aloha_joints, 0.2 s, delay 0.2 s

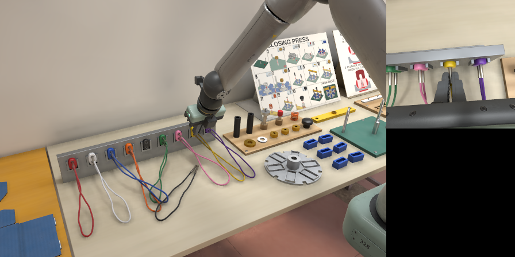R joints 77 40 12 106 109 -18 -94, 228 -577 82, 0 -49 -87, -100 0 0, 4. Torso joints 529. Camera 663 232 606, -40 -77 -49, -89 46 0
[1.349, 0.690, 0.206, 1.857, 1.903, -0.315, -1.645, 0.04, 0.529]

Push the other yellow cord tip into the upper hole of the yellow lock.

[1.354, 0.700, 0.208, 1.837, 1.902, -0.319, -1.655, 0.00, 0.529]
